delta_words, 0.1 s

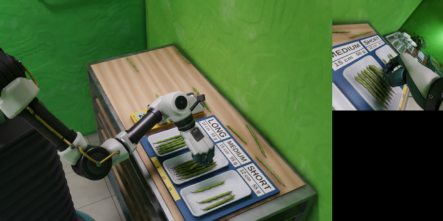R 123 888 791, 5 100 2, 69 -2 -72, 7, tips 15 35 125, 24 57 125, 7 57 126, -10 40 63, -22 39 57. Base. Camera 966, 0 65 76, 100 0 0

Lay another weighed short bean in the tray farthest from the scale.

R right 14 down 5 near 50 cw 11 tipleft 2 close 7t500503499i500499500m500498499r500500500l500500500 B500500500
